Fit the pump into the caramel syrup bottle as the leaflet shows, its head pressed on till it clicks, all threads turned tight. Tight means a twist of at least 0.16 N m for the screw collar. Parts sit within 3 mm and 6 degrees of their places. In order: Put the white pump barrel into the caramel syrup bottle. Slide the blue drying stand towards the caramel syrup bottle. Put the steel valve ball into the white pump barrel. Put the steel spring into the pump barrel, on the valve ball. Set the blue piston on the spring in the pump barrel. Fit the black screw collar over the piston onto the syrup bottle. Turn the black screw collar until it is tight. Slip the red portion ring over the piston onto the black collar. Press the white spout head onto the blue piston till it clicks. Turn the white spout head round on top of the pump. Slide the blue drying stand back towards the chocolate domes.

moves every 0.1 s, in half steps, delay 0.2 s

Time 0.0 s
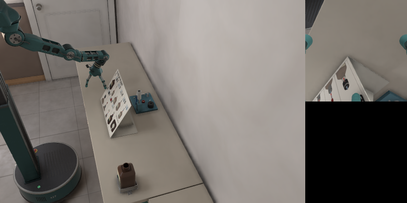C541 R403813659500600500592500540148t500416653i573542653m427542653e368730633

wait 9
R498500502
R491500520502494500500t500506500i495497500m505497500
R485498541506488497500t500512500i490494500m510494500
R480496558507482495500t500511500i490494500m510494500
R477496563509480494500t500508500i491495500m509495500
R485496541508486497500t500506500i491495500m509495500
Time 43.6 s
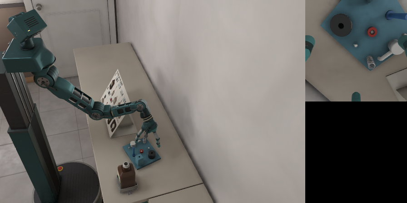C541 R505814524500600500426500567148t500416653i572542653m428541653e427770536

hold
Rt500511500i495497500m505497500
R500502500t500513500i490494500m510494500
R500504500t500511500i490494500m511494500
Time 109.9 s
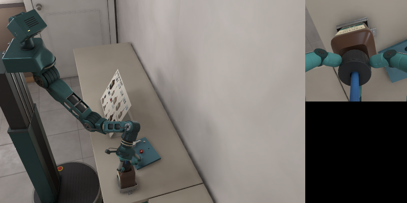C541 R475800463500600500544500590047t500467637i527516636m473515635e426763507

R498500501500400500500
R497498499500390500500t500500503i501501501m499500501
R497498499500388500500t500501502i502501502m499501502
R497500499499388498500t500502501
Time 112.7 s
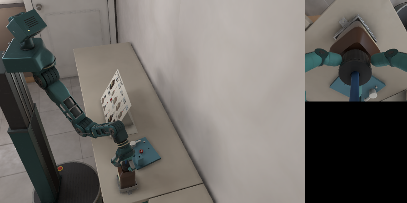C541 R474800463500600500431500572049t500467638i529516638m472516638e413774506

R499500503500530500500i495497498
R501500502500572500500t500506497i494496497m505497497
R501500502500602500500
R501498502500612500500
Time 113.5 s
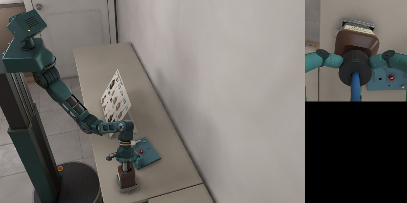C541 R475800463501600501521499598042t500469636i525515636m475514636e424765507

R501498502501506502500t500499501i501500500m499500500
R501498502501494502500t500499502i501501500m499501500
R498500501500468500500t500499503i502501500m498501499
R498500501500428500500
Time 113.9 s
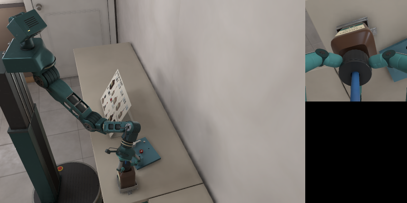C541 R475800463500600500546500589045t500467638i526515637m474515636e426762506

R498500501500400500500
R498500501500390500500t500500499
R496500500500388500500
R497500499499388498500
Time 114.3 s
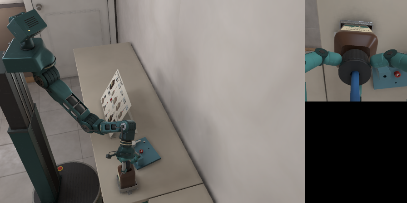C541 R475800463500600500492500600048t500466641i528516637m473516636e419771508

R499500498499416498500t500501498i499500500m500500501
R499500498499466498500t500504497i497498499m502499500
R498500501500500500500t500505496i494497497m505497498
Rt500502499i498499500m501499501
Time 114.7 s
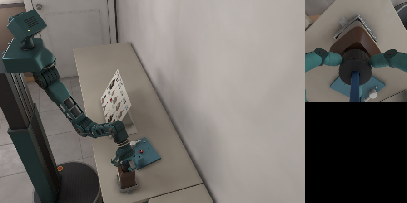C541 R474800463500600499431500572048t500467638i528516637m473516636e413774507

Rt500500499i499499500m500500501
Rt500502499i496498498m502499499
Rt500505499i493496497m506497497
Ri493496497m506496497
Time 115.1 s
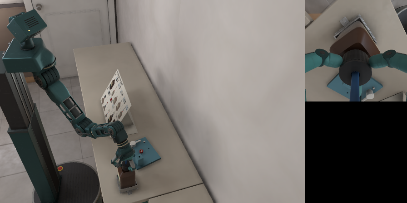C541 R474800463500600500433500574043t500468637i525515636m475514636e413774507

R500500500500508500500t500506497i492495496m507496496
R501500502500546500500t500510495i488493493m511493494
R501500502500588500500
R501500502500608500500t500509496i489493494m510494495
R503500501500612500500i489493494m509494495
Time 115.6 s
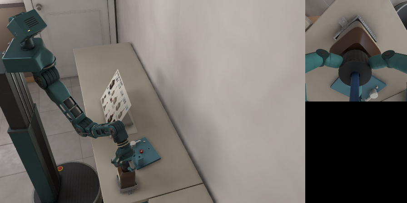C541 R474800463500600500460500592041t500469637i525514635m476514635e416773508

R503498501500614500500t500508497i490494495m509495496
R503498501498606501500t500506498i492495496m506496497
R500498500499566503500t500502499i497498499m502499499
R498498501500522500500t500500499i501500500m499500500
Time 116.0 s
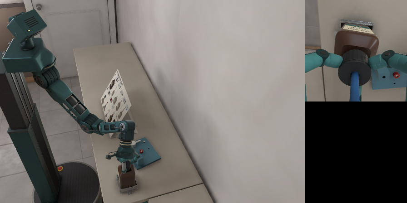C541 R475800463501600500530500595041t500469637i525514635m476514635e425764507

R500500500500500500500t500499499i501501500
R500500500500490500500t500499500i502501500m499501500
R500500500500464500500t500499501i502501501m499501500
R498500501500438500500t500498501i503502502m498501501
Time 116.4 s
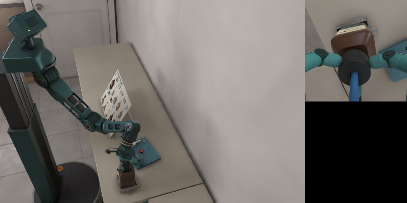C541 R475800463500600500543500590046t500466637i526515636m475515636e426763507

R498500501500424500500t500499501i502501502
R498500501500422500500i501501502m498501503
R498500501500422500500m498501503
R497500499500430500500t500505498i498499498m503498499
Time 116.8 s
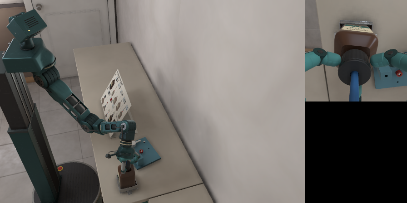C541 R474800463500600500500500600050t500465638i529517638m473516636e420770508

R499500498500458500500t500507498i493496498m507496498
R500500500500490500500t500503499i492495498m507496498
R499500503500504500500t500503499i498499499m501499499
R501500502500514500500t500507496i493496496m507496496
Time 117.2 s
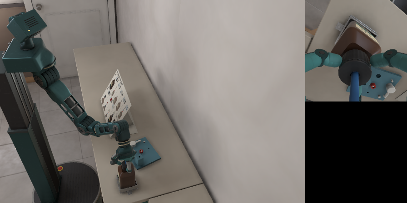C541 R474800463500600500462500592043t500468638i525515637m475514637e416772508

R501500502500552500500t500513494i487492492m513492492
R501498502500584500500
R501498502498562501500m512493493
R498498501498526501500m510494494
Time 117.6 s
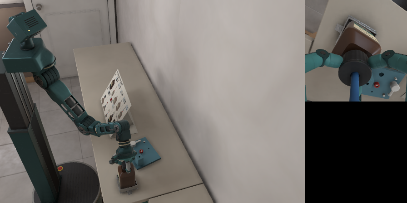C541 R474800463500600500486500599041t500469637i525514636m477513636e420770508

Rm511493494
Rm511493494
R500498500500504500500t500509496i491494495m509495496
R500498500500508500500t500503499i497498499m503498499
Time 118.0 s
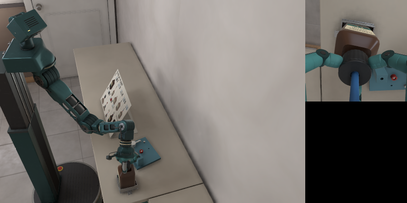C541 R474800463500600500504500600041t500469637i525514636m476514636e421769508

R500498500500512500500t500499501i501500500m499500500
R501500502500510500500t500499502
Rt500499502i501501500m499501500
Rt500498503i502501499m498501499
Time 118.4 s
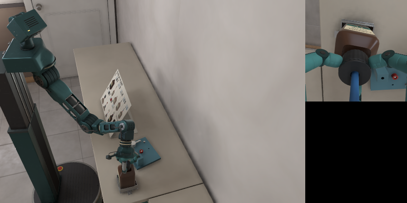C541 R474800463500600500508500600044t500468638i526515637m475515637e422768508

R500500500t500497505i503502501m497502500
Ri502501501m498501500
Rt500499501i503502504m496502504
R500494500t500502497
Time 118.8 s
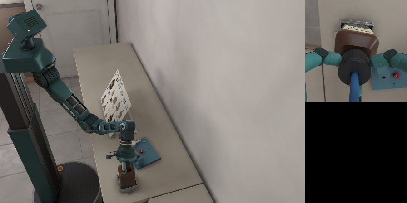C541 R475800463500600500509500600050t500464643i528516637m473516637e422768508

R500468500t500501497
R500436500t500503496i497498497m503498497
R500410500500494500500t500505495i495497496m505497496
R507402501500488500500
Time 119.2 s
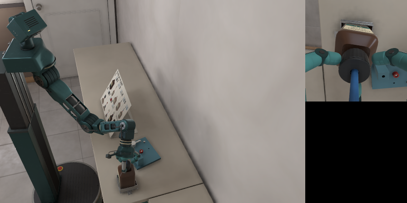C541 R475795463500600500510500600054t500466641i531518640m469518640e424766507

R538432510501478502500t500502498i497498499m503498499
R569474526503470501500i496498500m504498500
R566522548500466500500t500501500i497498500
R544554567499466498500t500502500
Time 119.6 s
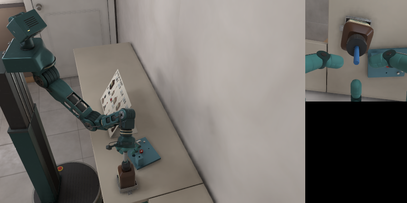C541 R480779464500600500497500600042t500470636i526515637m475515636e431757506

R523572578500466500500t500503500
R512574579500466500500t500503499i496498498m503498498
R510576578501466497500t500502500i499500500m501500500
R510576578501466497500m499500500
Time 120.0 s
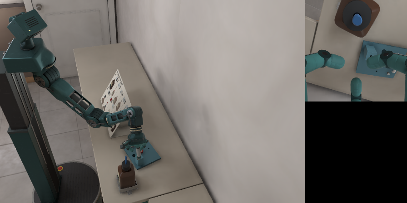C541 R489790478499600500472500596037t500472636i523513637m477513636e428765516

R510578578502466499500
R510576578500466500500
R510576578500466500500
R510574578502466499500
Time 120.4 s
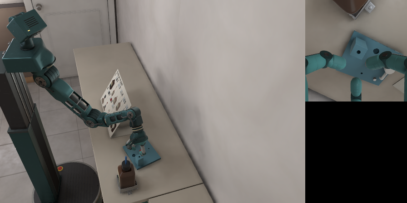C541 R491807495500600500449500586035t500474636i522513636m477513636e421774525

R508568570502468499500
R505558560499470498500
R504544545499476498500
R504532531502480499500
